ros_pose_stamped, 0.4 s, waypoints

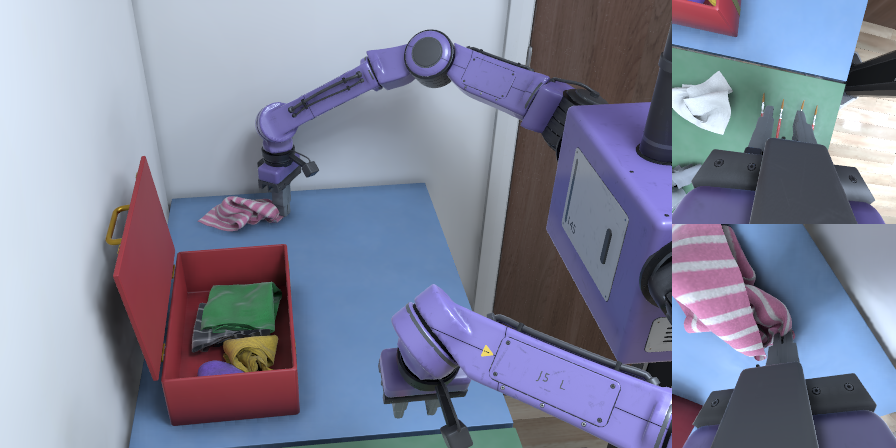R 595 -472 15, 0 0 -100, -54 -84 0, 2. L 430 247 189, 1 -37 -93, -100 -3 0, 30. Base. Camera 560 856 890, -5 -82 -57, -100 7 -2
right_pose: {position: {x: 0.5947, y: -0.4721, z: 0.0152}, orientation: {x: 0.960, y: -0.279, z: 0.002, w: 0.001}}
right_gripper: {position: 0.0016}
left_pose: {position: {x: 0.4298, y: 0.2468, z: 0.1886}, orientation: {x: 0.705, y: -0.684, z: 0.135, w: 0.133}}
left_gripper: {position: 0.0302}
base: {forward: 0.0000, left: 0.0000, turn_left: 0.000}

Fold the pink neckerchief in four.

right_pose: {position: {x: 0.5913, y: -0.4687, z: 0.0246}, orientation: {x: 0.960, y: -0.279, z: -0.004, w: 0.001}}
right_gripper: {position: 0.0026}
left_pose: {position: {x: 0.4307, y: 0.2461, z: 0.1884}, orientation: {x: 0.705, y: -0.684, z: 0.132, w: 0.133}}
base: {forward: -0.0001, left: 0.0000, turn_left: 0.000}
